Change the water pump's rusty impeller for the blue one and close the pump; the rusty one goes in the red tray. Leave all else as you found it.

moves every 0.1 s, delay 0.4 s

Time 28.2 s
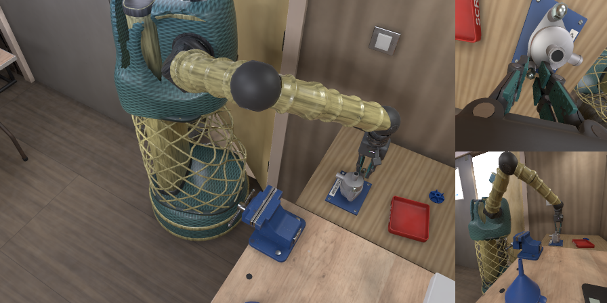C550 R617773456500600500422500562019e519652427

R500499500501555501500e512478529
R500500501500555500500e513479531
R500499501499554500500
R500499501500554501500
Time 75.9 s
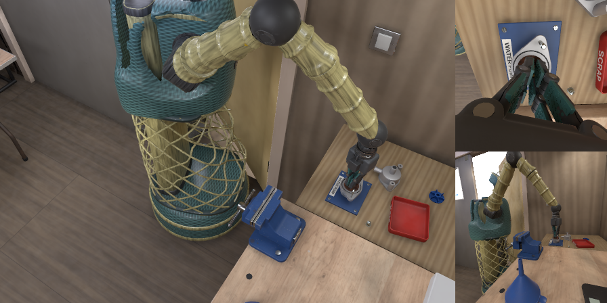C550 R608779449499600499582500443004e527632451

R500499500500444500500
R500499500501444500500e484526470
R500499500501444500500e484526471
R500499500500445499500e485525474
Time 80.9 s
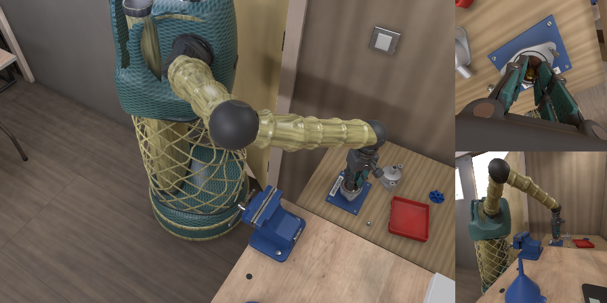C550 R608779449500600500400500501022e507666413

R500498502500553501500
R500499501500554500500e509480517
R500500500500555500500
R500500500500556500500e511478521
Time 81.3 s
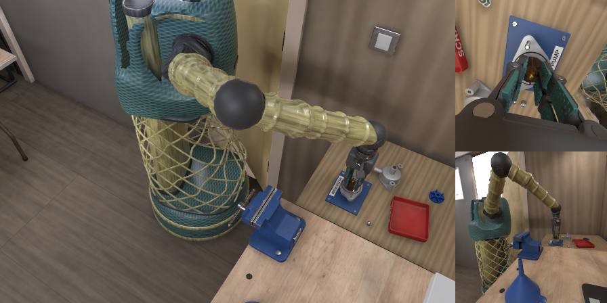C550 R608779448500600500430500572022e510658418

R500499501500556501500
R500499501501556501500e514477526
R500499501500555500500e514477528
R499500500500556500500
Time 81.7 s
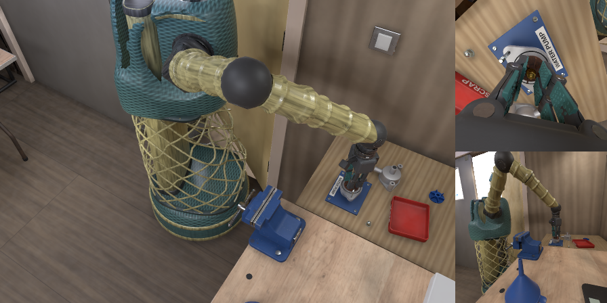C550 R608779448500600500506500600022e514649426

R500500500500556500500e518477533
R500499501500556500500
R500499501500556501500e519481537
R500499500500555501500
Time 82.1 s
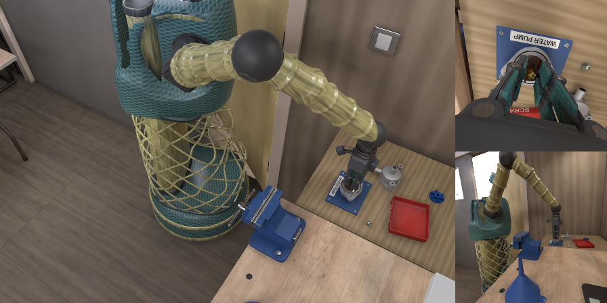C550 R608779448500600500578500563022e521639439

R500499500500555500500e519486537
R500499500500555500500
R500500501500554500500e520490537
R500500501500548500500
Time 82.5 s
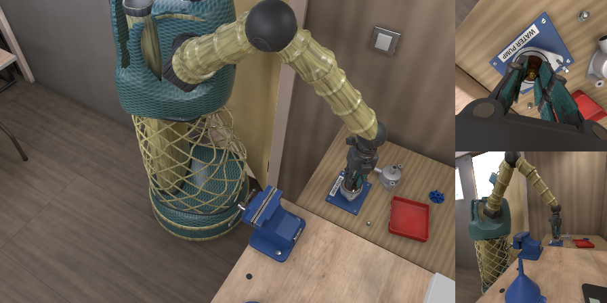C550 R608779448500600500599500484022e529630455

R500500500500539501500
R500499500500529501500e510498520
R500499500500520500500
R499500500500510500500
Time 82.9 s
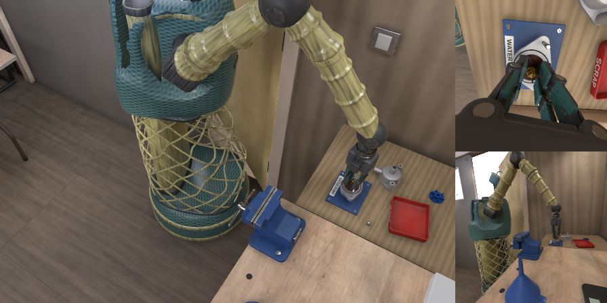C550 R608779449500600500558500418022e537626470

hold
hold
R500499501500500500478
R500499501
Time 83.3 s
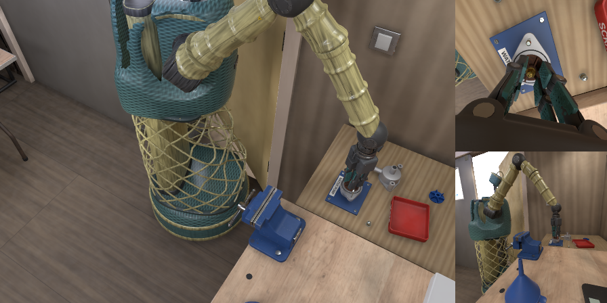C550 R608779448500600500529500404022e540625476

hold
hold
hold
R499500500499495500500
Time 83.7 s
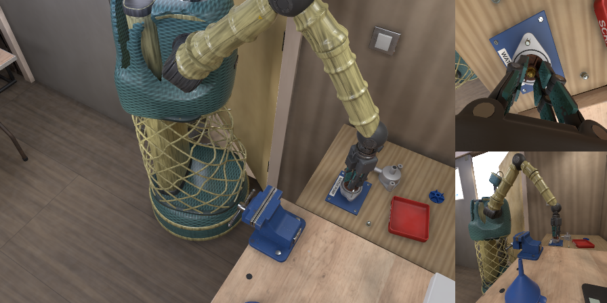C550 R609779449500600500529500404007e540625476

R499500500499487500500
R499500500500477500500
R499500500500468500500e487503474
R499500500500458500500
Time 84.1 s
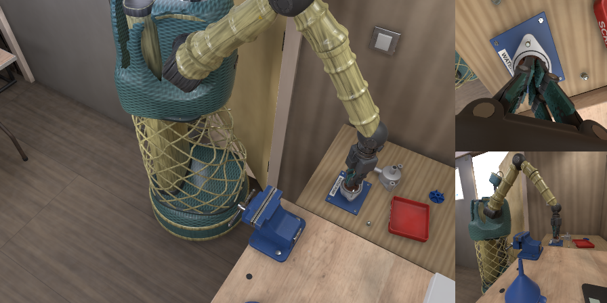C550 R609779449500600500534500406004e540625476

R499500500501450500500
R499499500501445500500e478511459
R499500500501444500500
R499500500500444500500e477517457
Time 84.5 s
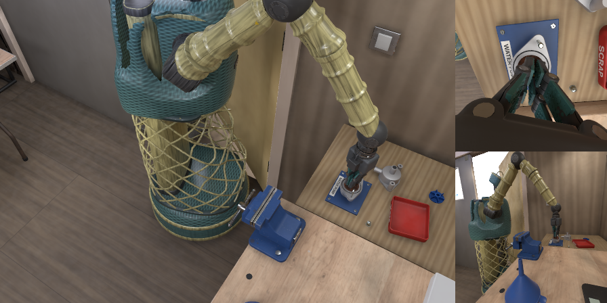C550 R609779449500600499570499429004e536626468

R499500500500444500500
R499500500501444500500
R499500500501444500500e479523461
R499500500501444500500
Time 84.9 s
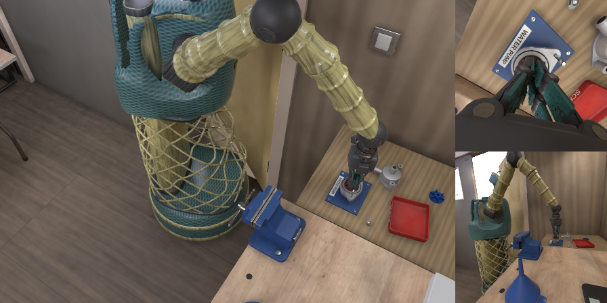C550 R608779449500600499600500503004e527632451

R499500500500444500500e481526465
R499500500500444499500
R499500500500444499500e484526471
R500500500500444500500
